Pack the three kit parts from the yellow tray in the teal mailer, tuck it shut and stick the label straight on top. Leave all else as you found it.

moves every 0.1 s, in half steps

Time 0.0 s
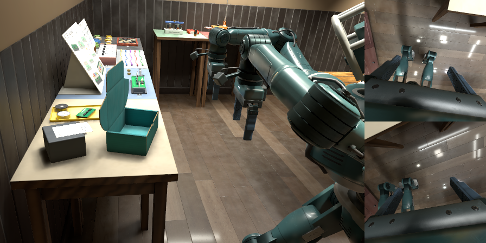C524 R535594528501600500493500600110e603543558 L544584433500600500493500600110e558540360

hold
hold
R496500500499498503500
R488502499497498508500
R481502498495496513500
R475502494496494520500
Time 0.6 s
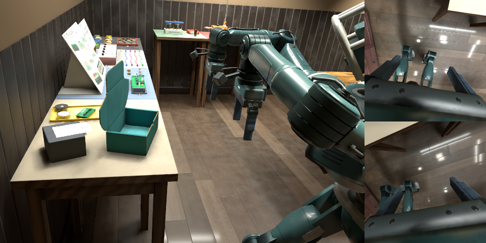C524 R532595528494600498491501600110e604544559 L544584433500600500493500600110e558540360

R467500491494490525500
R459498488492488530500
R452494487491488537500
R446486484489486543500
R441476477488482550500
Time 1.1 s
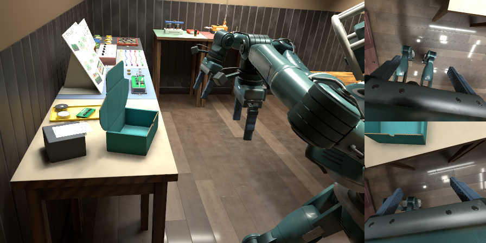C524 R520593524464593488479504598110e606554563 L544584433500600500493500600110e558540360

R436464473489482556500
R434450469489480561500
R437434465490480567500
R444416460488480574500
R454400455494478580500
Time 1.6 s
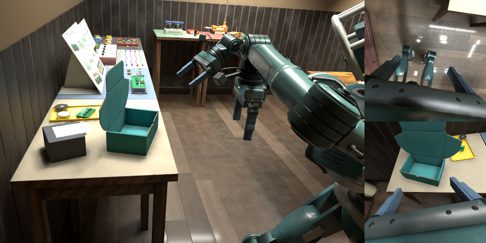C524 R504577515423556470461495592110e607571566 L544584433500600500493500600110e558540360

R465406459512474581500e491578500
R476444467544476570500e485556496
R483486473573480561500e487536495
R485500472588482556500e490518498
R480486472585484559500e485512496
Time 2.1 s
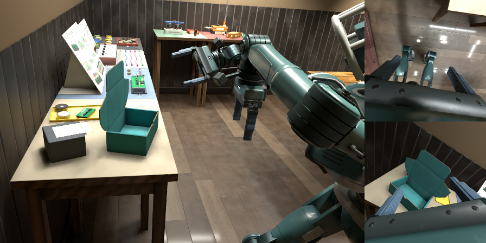C524 R498567507407522469463429561110e605584566 L544584433500600500493500600110e558540360

R477458471576484568500e482512495
R481444465569482571500e480516494
R489440454568482574500e474512492
R500444440571480575500e475506494
R512456426574480578500e472504493
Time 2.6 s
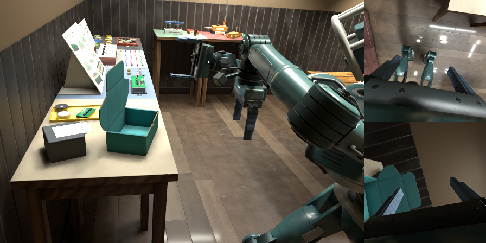C524 R495554496410488457511401506110e599586564 L544584433500600500493500600110e558541361

R524468416577480579500e472502493
R534480409575478580500e470498492
R541480414563472577500e470496492
R543476427549466567500e466492489
R544476439539462559500e466490489
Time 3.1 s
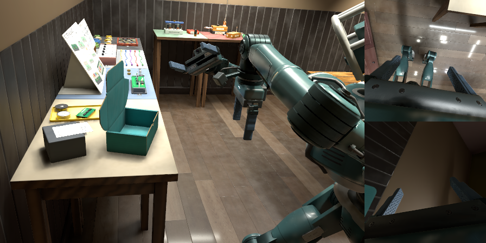C524 R505546473445469423577446467110e591586562 L544584433500600500493500600110e558540361

R549490444541460554500e466484489
R549504450542460551500e466476489
R549518459543462548500e468470489
R551532467546462547500e473468490
R561550469554460554500e473470489
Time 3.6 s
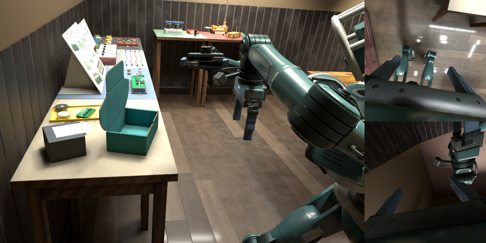C524 R518550462487489401599496487110e583580559 L544584433500600500493500600110e558541361

R572576466565456571500e473468486 Le499500498
R581598471571452584500e475464485
R575608487570448587500e481462487
R560608509569446580500e483464488
R540600532566446570500e485462487
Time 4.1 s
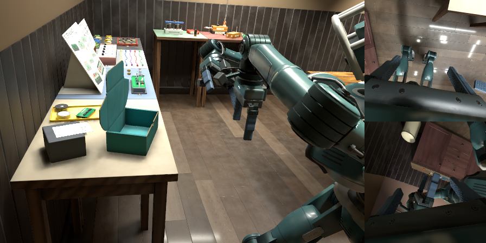C524 R535575459517551416571553546110e578571556 L544584433500600500493500600110e558540361

R523588549565448562500e488464488
R510572559561450553500e490466489
R502558565557454546500e493468490
R497542568554460539500e496470491
R492530568550464532500e498470492
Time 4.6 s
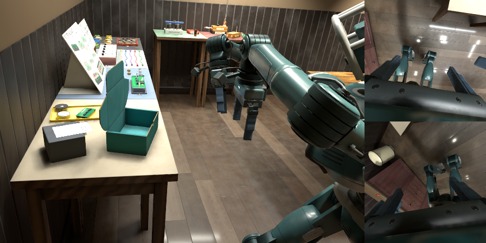C524 R537591475512591460520537591110e576562554 L544584433500600500493500600110e558540361

R489518565548468526500e498472492
R488510559542474520500e496478491
R489502552536480516500e500482496
R492500544528484513500e503484496
R494496534522488509500e500488496
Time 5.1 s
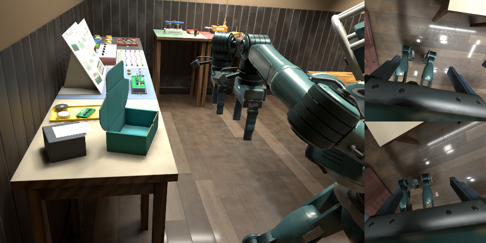C524 R535593489502600493497507600110e576557552 L544584433500600500493500600110e558541361

R496496524516492506500e500490496
R495498513510494502500
R498500505
hold
hold
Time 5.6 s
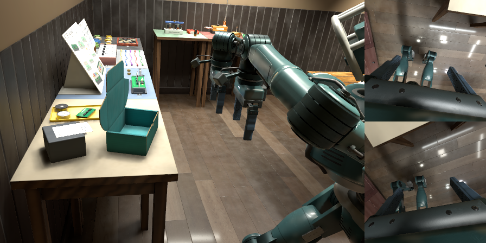C524 R534592492500600500493500600110e576556551 L544584433500600500493500600110e558541361

L507500481
L516500459
L527498432
L537498414
L541498403e539506404
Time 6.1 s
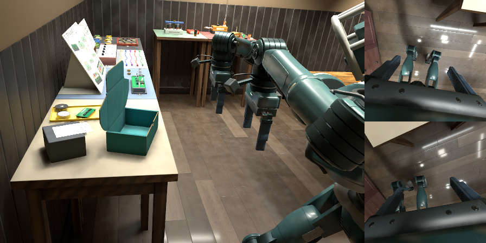C524 R534592492500600499493501600110e576556551 L551584418500600500493500600110e561542348

L540498402e546508405
L539496400e551514407
L539498400e556522412
L542498401e562526416
L539498404e568528419
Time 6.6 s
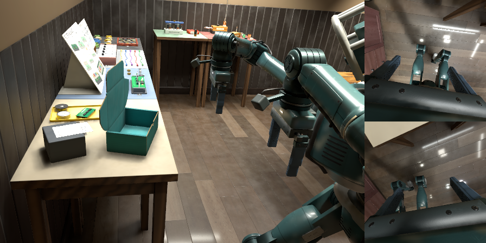C524 R534592491500600499493501600110e576556552 L560584395500600500493500600110e575546324

L532496423
L523498445
R501500502 L511498473
L504500489
hold
hold
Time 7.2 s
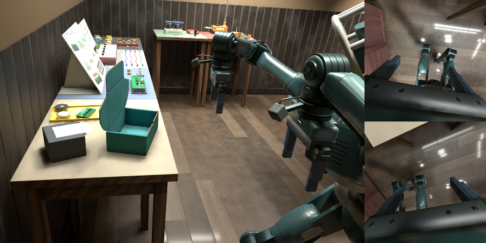C524 R534592492500600499493501600110e576556552 L566583383500600500493500600110e584551314

B501499500
B502496501
B505492503
B508488504
B512484505
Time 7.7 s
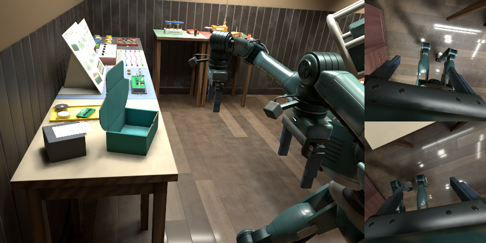C524 R531592494500600500493500600110e573556554 L563583386500600500492500600110e583551317

L498500501 B514480507
B517476508
B519473509
B521470510
B522467511
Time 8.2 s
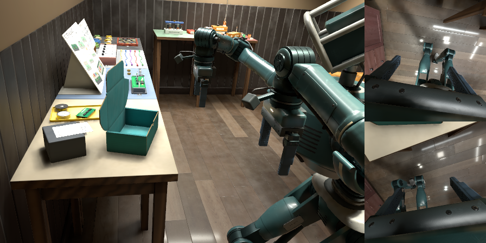C524 R519592504500600500489500599110e560556564 L554583396500600500489500599110e577551327

B524464511
B526463512
B527462513
B527461513
B527460513
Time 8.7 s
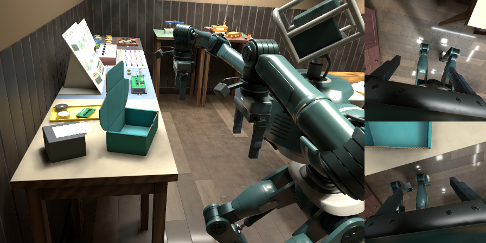C524 R501592517500600500485500599110e539556579 L541583411500600500484500599110e567551343

B528460513
B528461513
B527462513
B526463512
R500500500501500502500 B524464512
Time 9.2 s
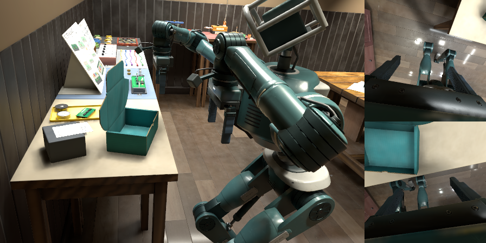C524 R481592530500600500480500598110e517556593 L527583426500600500480500598110e555551359

B523466511
B521469510
B519472509
B517476508
B515479507
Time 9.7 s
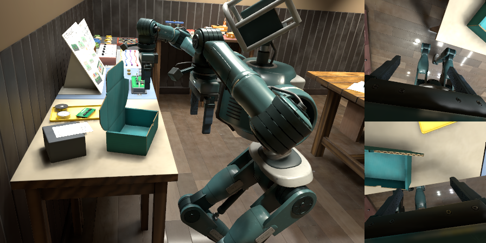C524 R468592538500600500477500597110e499556604 L516583436501600500477500597110e546551371

B512483506
B509487505
B506492503
B503496501
hold
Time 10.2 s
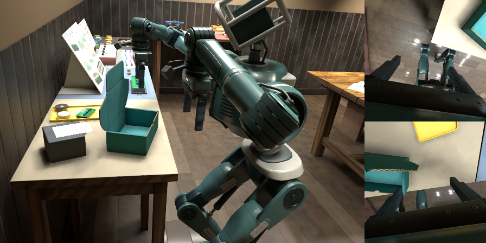C524 R462592541500600500476500597110e492556608 L512583440501600500475500597110e542551376

hold
hold
hold
R499500504500500500491
R495504520498500501500
R489508542497500503500
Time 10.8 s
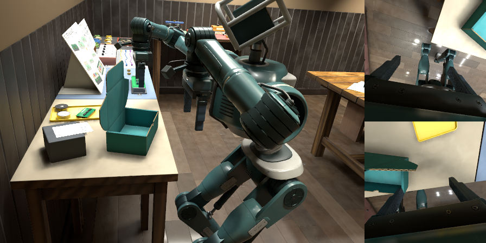C524 R461592543500600499476500597101e493556609 L512583440500600500475500597110e542551376

R475516569495502505500
R459520586493504506500
R436526577491504506500
R416530558494506508500
R400532529496508509500
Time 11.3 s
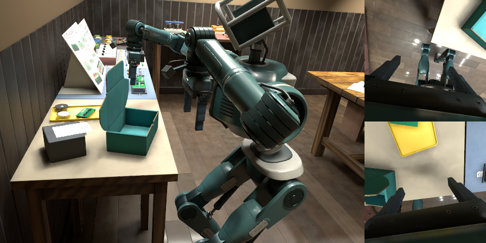C524 R449598561494600494479505598101e501565617 L512583440500600500475500597110e542551376

R394534506497512513500e468492475
R392536484498516515500
R394534467500520516500
R398536453503522518500
R402538444503524520500
